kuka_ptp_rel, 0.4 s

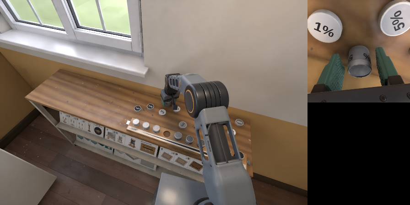R joints -24 57 72 2 44 -11, 595 245 33, 10 7 -99, -57 82 0, 54. Torso joints 455. Base. Camera 14 186 718, 62 16 -77, 25 -97 0

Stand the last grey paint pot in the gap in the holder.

GRIP(23.9)
